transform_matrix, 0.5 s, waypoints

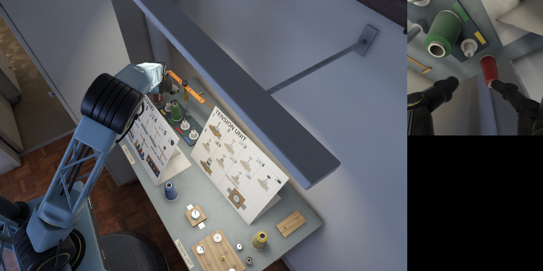R 633 561 975, 16 42 -89, -88 47 6, 58, tips 0 -42 176, 30 125 157, 0 40 178, -30 125 157. Base. Camera 419 -375 1982, 23 51 -83, 90 -44 -2
matrix: -0.447 -0.881 0.157 0.633 -0.777 0.469 0.419 0.561 -0.443 0.065 -0.894 0.975; gripper: 0.058; thumb: 0.000 -0.042 0.176; index: 0.030 0.125 0.157; middle: 0.000 0.040 0.178; ring: -0.030 0.125 0.157
base: 0.000 0.000 0.000

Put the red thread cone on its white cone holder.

matrix: -0.035 -0.991 0.133 0.625 -0.887 0.092 0.452 0.615 -0.460 -0.102 -0.882 0.914; gripper: 0.061; thumb: 0.000 -0.043 0.176; middle: 0.000 0.041 0.178
